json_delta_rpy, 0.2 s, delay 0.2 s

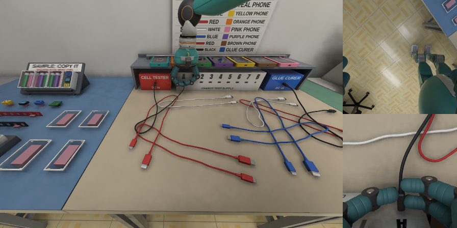R 450 -430 36, 1 0 -100, 70 72 0, 3, tips 0 -10 129, 12 9 129, -12 12 131. L 346 331 490, 0 0 -100, 0 -100 0, 126, tips 0 75 145, 12 -74 147, -12 -74 147. Base. Head -46 39. Camera 168 -61 253, 54 -56 -63, -72 -70 0

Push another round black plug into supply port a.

{"right": {"position": {"x": -7.1, "y": 8.4, "z": 12.6}, "grip": 0.15, "thumb": {"thumb_x": 0.0, "thumb_y": -3.3, "thumb_z": -0.3}, "index": {"index_x": 0.0, "index_y": 2.5, "index_z": -0.6}, "middle": {"middle_x": 0.0, "middle_y": 3.3, "middle_z": 0.1}}}
